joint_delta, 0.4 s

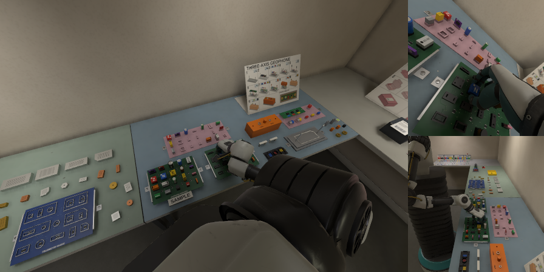R joints -32 37 111 4 -46 47, 308 -408 30, 2 -1 -100, 94 -33 2, 26, tips 15 26 124, 24 68 125, 5 68 125, -10 43 56, -22 42 51. Torso joints 445. Base. Head -41 52. Camera 46 -55 737, 47 -41 -78, -66 -75 0

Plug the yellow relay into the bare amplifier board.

R490585600574456471492t500504499i500497500m501498500r500497509l501497508 B500500500
